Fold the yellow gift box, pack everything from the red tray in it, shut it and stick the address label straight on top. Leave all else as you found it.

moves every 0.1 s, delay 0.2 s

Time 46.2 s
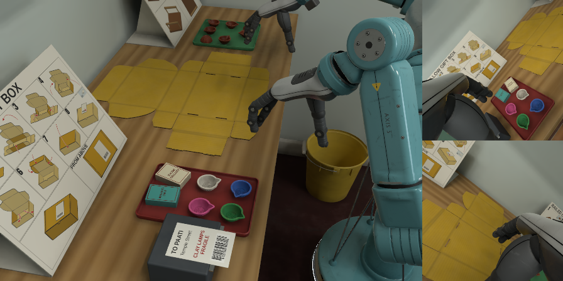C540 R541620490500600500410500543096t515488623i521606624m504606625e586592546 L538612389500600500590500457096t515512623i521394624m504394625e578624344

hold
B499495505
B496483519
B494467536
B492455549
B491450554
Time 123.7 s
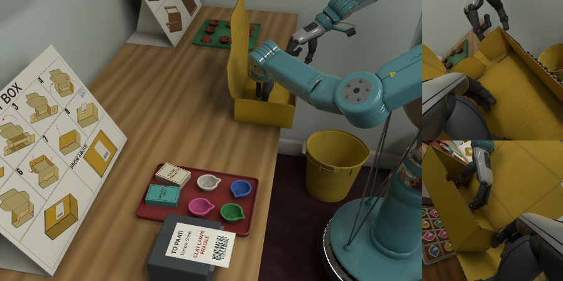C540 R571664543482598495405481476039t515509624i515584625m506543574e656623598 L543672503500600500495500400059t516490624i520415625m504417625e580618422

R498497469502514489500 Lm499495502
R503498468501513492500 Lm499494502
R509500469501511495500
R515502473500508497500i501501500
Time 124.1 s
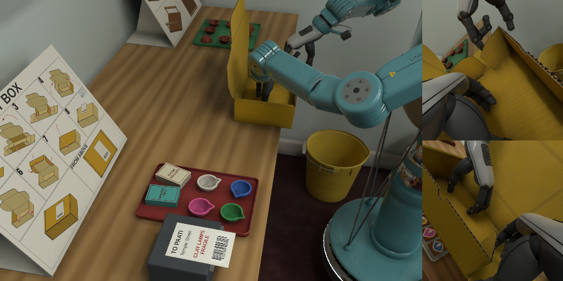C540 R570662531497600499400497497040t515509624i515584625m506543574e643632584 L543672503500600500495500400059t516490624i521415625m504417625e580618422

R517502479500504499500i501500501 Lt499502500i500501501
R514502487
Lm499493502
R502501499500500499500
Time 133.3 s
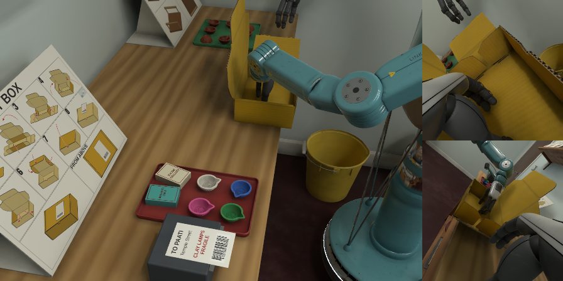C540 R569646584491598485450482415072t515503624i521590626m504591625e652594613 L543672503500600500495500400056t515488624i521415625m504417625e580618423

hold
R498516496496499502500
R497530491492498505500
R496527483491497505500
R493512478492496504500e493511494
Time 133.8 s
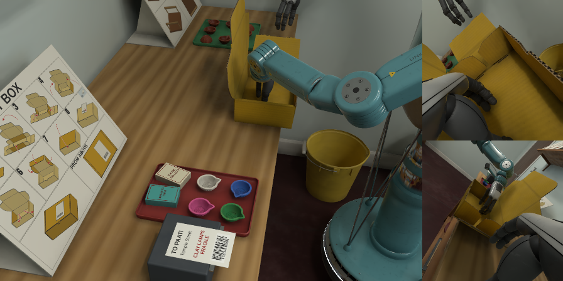C540 R568652582489597479452476415072t515503624i521590626m504591625e651598612 L543672503500600500495500400056t515488624i521415625m504417625e580618423

R491498472494495503500
R490490468495495503500
R490490464496494502500
R489492463496494501500
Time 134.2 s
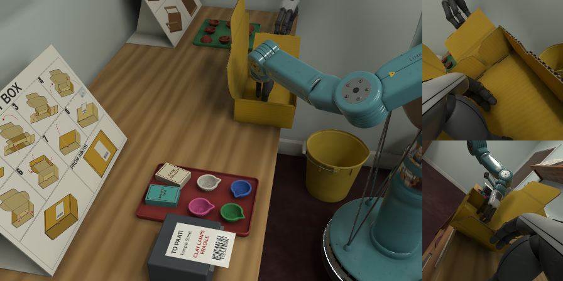C540 R565651572484593468459464416070t515503624i521589626m504589625e648601610 L543672503500600500495500400057t515488624i521416625m504417625e580618422

R489492464497494500500m500501501 Lt500502500
R490493464498494500500
R489494464500494500500
R489496465501495499500e480501490
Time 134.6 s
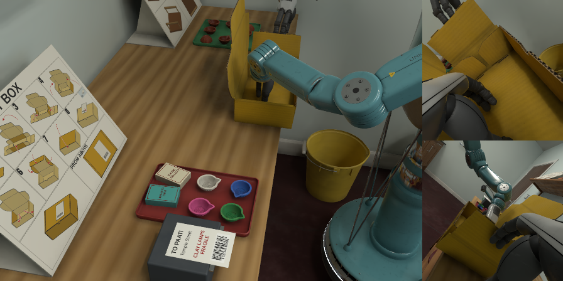C540 R561647556485591462467459415072t515503624i521590626m504591625e642604606 L543672503500600500495500400057t515488624i521416625m504417625e580618422

R490501468502496499500e480500489
R491507471503496499500e482502488
R492513474505497499500e481504487
R493518477507497498500i500503500e482503488
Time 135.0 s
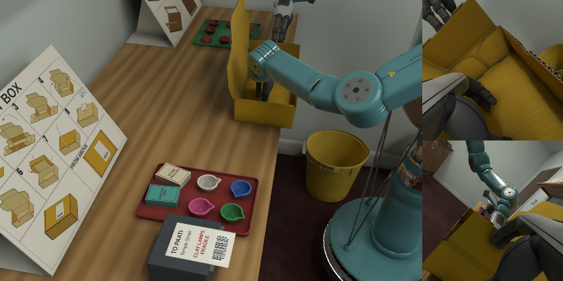C540 R557648543489592464472462412071t515503624i521588626m504591626e633605602 L543672503500600500495500400057t515488624i521416625m504417625e580618423

R494522483510497497500i501504499
R495526488514498496500i501504499
R497526494516499496500i500501500
R499524499517499498500
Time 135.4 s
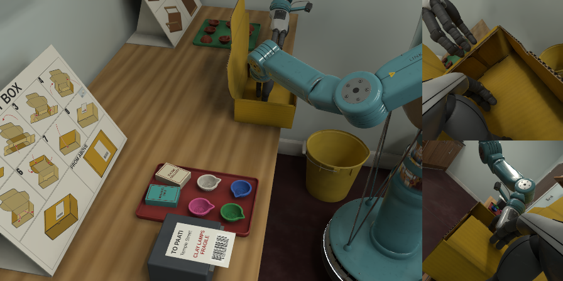C540 R555656536494597476475476406072t515503624i521591625m504590625e626606597 L543672503500600500495500400057t515488624i521416625m504417625e580618422

R501519502515499505500
R503514502512499513500i500499500
R504511502510498518500m500499500
R504510501509498521500
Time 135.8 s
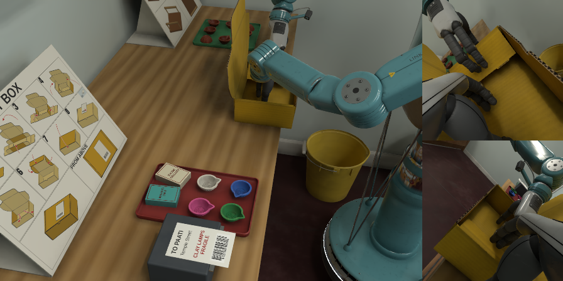C540 R555664536487599497477494403073t515503624i521591625m504591625e625605596 L543672503500600500495500400057t515488624i521416625m504417625e580618422

R504510501508497522500i500498500
R504509501508497520500
R502506501505498513500
hold
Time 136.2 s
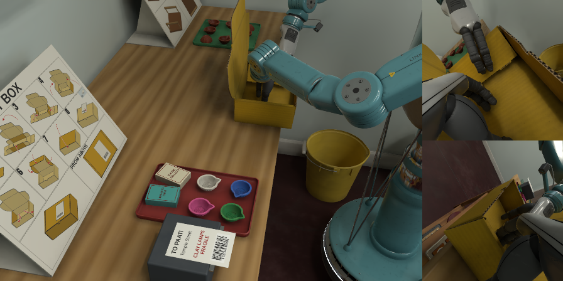C540 R556667537458591507481499402072t515503624i521591625m504591625e632606601 L543672503500600500495500400057t515488624i521416625m504417625e580618422

hold
Ri501498501
hold
Rt502516500i501500500m500485500
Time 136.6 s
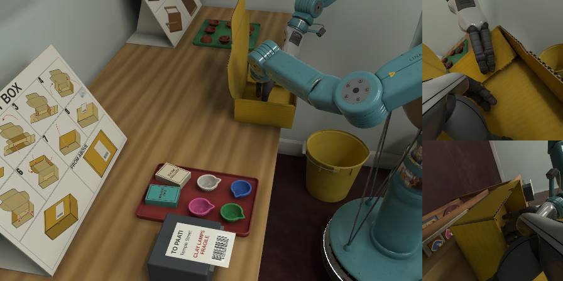C540 R556667537454588508482500402072t515503624i521591625m504591625e633607601 L543672503500600500495500400057t515488624i521416625m504417625e580618422

Rt503526501m499488502
Rt502525501i500484500m499487501
Rt502519500i500483500m499487501
Rm499486500
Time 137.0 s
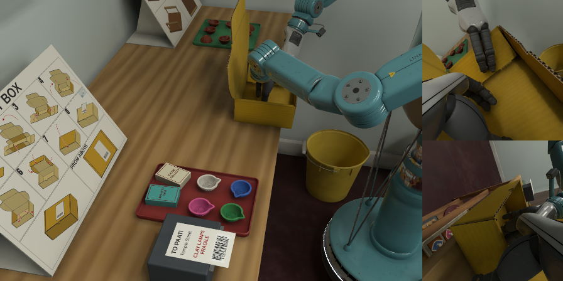C540 R556667537454588508482500402045t518524625i521588625m503582627e633607601 L543672503500600500495500400057t515488624i521415625m504417625e580618422

Ri500491499m500486498
Ri500493499m501484496
Rt500503499i500492499
Rt499506498i500493499m501488497
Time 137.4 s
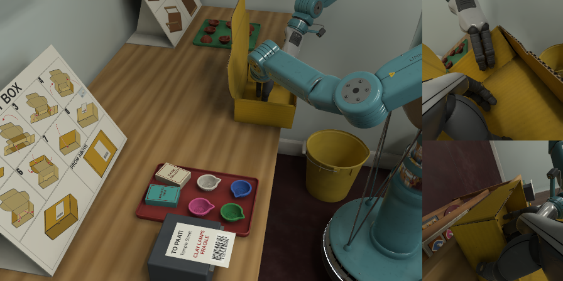C540 R556667537454588508482500402023t519533625i521573625m502569627e633607601 L543672503500600500495500400057t515488624i521415625m504417625e580618422

Rt499507497i500494499m501490497
Rt498508497i500493498
Rt498509496
R500500502t498512496
Rt497501500i499501501m501495498 Lt500499500m500503500
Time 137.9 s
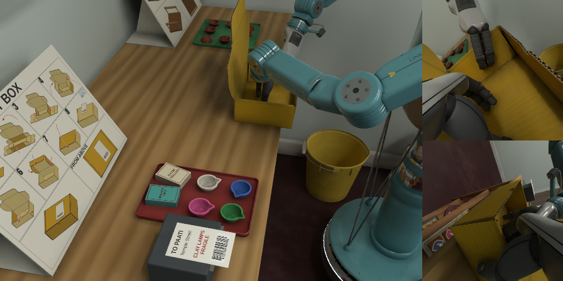C540 R556668537454588508482500402019t518534624i522569624m503566627e633607601 L543672503500600500495500400057t515488624i521415625m504417625e580618422

R499501502t498508498i499497500m501492497 Lt500492500i500505500m500505500
R498502502500499500500t500515495i499491499m501489496 Lt501485498i500510499m500508499
R498503502t501518493i500489497m501488495 Lt501480497i500513499m500508499
Lt501480497i500515499m500507499
Lt501486497i500516498m500507499
L500505495t500491498i500516498m500507499
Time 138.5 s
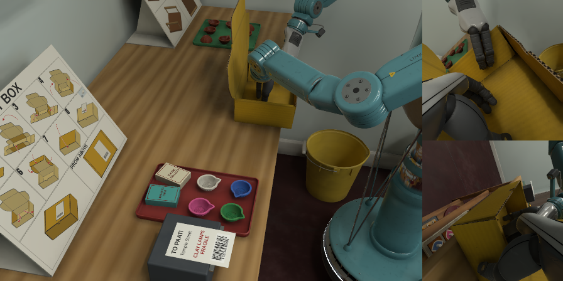C540 R556668537454588507483499401018t517535624i521569625m503566627e633607601 L543673504500600500495500400037t516474623i521418625m504425624e580618423

L500488494t500494499i499516498m500506500
L499468496t500494499i499512499m500506500
L499467500t500495499i500507499m500505500
Lt499514504i501495502m500497502
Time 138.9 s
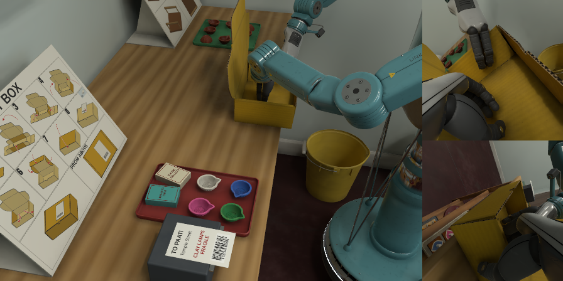C540 R555668537454588507483499401018t518534624i521569624m503566626e633607601 L543669502500600499495499400014t516462620i521434623m504433624e579616421

L500498500
L499500500500499500500
hold
hold
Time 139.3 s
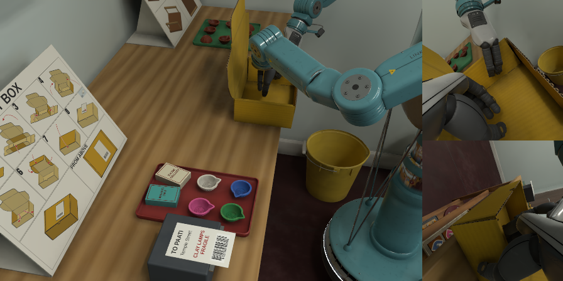C540 R555668537454588507483500401018t518534624i521569624m503566626e633607601 L543663502500600498495498400025t515472624i521432625m504432625e578615420

R500500500
L500500500
hold
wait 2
R500501500 L500488507501500500500
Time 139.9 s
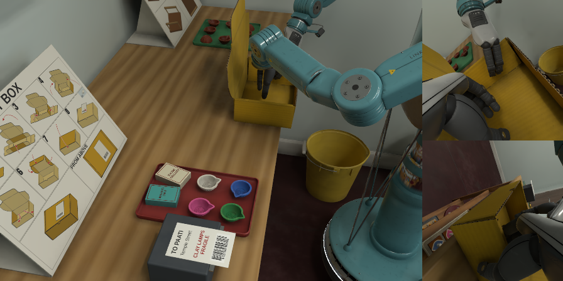C540 R555668537454588508483500401018t518534624i521569624m503566626e633607601 L543663502500600498496498400029t515475624i521431625m504431626e578615420

R500502501 L500476513503499500500
L500469517504499500500
R500503501 L501471519504498500500
L502480529505498500500
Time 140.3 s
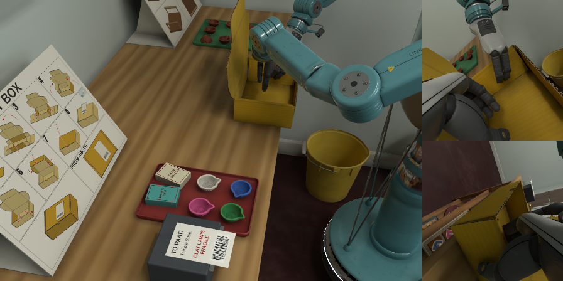C540 R555668537454588507483500401018t518534624i521569624m503566626e633607601 L543655507500600502497502400029t515475624i521431625m504431626e577613422

Rm501490497 L503489540507497500500
L503494547509496500500
L503497546509496500500
L502505534506497500500
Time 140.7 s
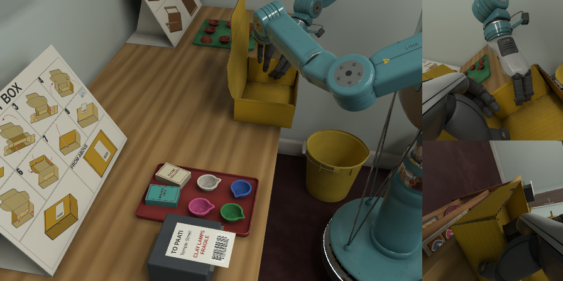C540 R555668537454588507483499401018t518534624i521569624m503566627e633607601 L544648522500599511502511401029t515475624i521431625m504431626e576612432

L501511521504498500500
L501510509
hold
L500501500
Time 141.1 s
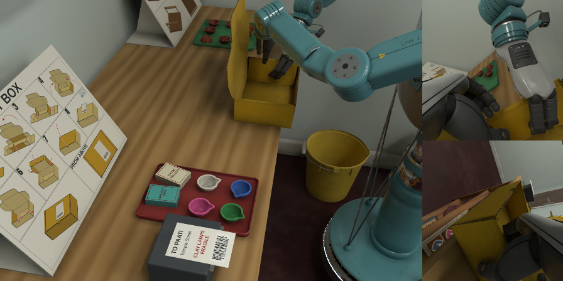C540 R555668537454588507483499401018t518534624i521569624m503566627e633607601 L545651533500598517505517402029t515475624i521431625m504431626e579613439

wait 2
Rt502526489i499485496m501487495
Rt503528488i499483495m501486495
R500504501t503529487i499482495m501486494
hold
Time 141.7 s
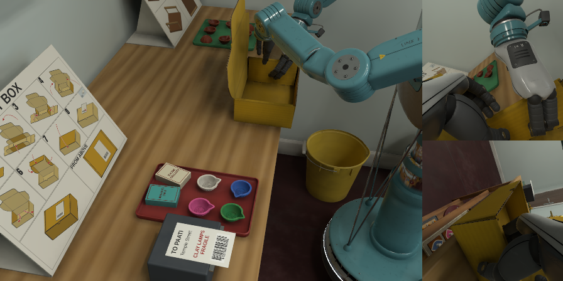C540 R555668537454588507483499401017t518535624i521568624m503565627e633607601 L545651533499598517505517402029t515475624i521431625m504431626e579614439

hold
Ri500484495m501487495
hold
hold
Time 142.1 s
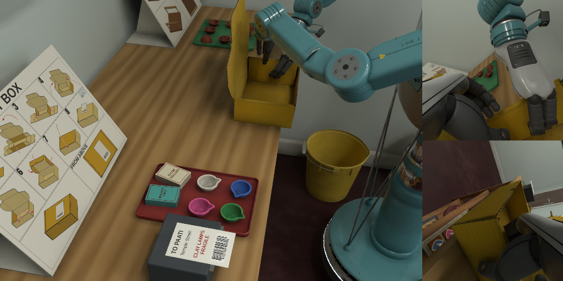C540 R555668537454588507483500401014t518536623i521566624m504564626e633607601 L545651533499598517505517402029t515475624i521431625m504431626e579614439

hold
hold
hold
hold
